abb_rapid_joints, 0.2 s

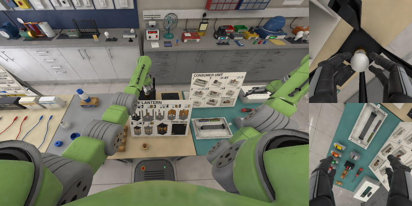R joints 52 25 82 7 64 -152 -19, 402 -605 317, 0 0 -100, 86 51 0, 126, tips 18 -74 147, 18 74 147, -18 74 147, -18 -74 147. L joints -15 52 12 33 41 -120 -86, 670 36 149, 0 0 -100, 78 62 0, 43, tips 19 29 147, 18 -30 147, -18 -30 147, -18 30 147. Torso joints 839. Base. Head -2 56. Camera 106 -6 794, 55 -2 -83, -4 -100 0
T_ROB_R: MoveAbsJ [52.0,25.5,81.6,7.4,63.7,-151.9,-19.3], vmax, fine, tool0;
T_ROB_R: g_MoveTo 126.1;
T_ROB_R: Set_thumb [18.4,-73.9,146.7];
T_ROB_R: Set_index [18.4,73.7,146.7];
T_ROB_R: Set_middle [-18.4,73.7,146.7];
T_ROB_R: Set_ring [-18.4,-73.7,146.7];
T_ROB_L: MoveAbsJ [-15.1,51.8,12.1,33.3,40.8,-119.5,-85.7], vmax, fine, tool0;
T_ROB_L: g_MoveTo 42.9;
T_ROB_L: Set_thumb [18.8,29.2,146.5];
T_ROB_L: Set_index [18.4,-29.7,146.7];
T_ROB_L: Set_middle [-18.4,-29.9,146.8];
T_ROB_L: Set_ring [-18.4,29.6,146.8];
Set_torso [839.3];
Set_base [0.0,0.0,0.0];
Set_head [-2.4,56.1];

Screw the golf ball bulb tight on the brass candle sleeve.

T_ROB_R: Set_index [18.4,73.6,146.7];
T_ROB_R: Set_middle [-18.4,73.6,146.7];
T_ROB_R: Set_ring [-18.4,-73.6,146.7];
T_ROB_L: MoveAbsJ [-15.2,50.9,15.7,29.6,39.7,-118.0,-57.1], vmax, fine, tool0;
T_ROB_L: g_MoveTo 42.7;
T_ROB_L: Set_index [18.4,-29.5,146.7];
T_ROB_L: Set_middle [-18.4,-30.2,146.9];
Set_base [0.1,0.0,0.0];
